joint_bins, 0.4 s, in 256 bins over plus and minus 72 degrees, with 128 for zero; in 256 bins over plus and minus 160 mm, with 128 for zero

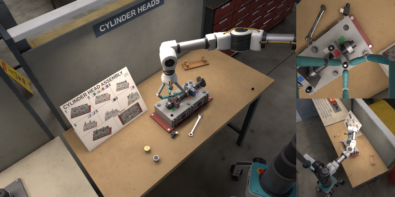R joints 81 9 -78 38 -104 88 -147, 705 -33 958, 0 0 -100, 100 -9 0, 22, tips 0 -18 167, 15 9 168, -15 8 168. Torso joints 440. Base. Camera 398 783 1952, 32 -58 -75, -92 -38 -10

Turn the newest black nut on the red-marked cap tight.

128 128 128 127 128 128 133 8 128 135 129 122 125 128 133 125 128 128 128 128 128
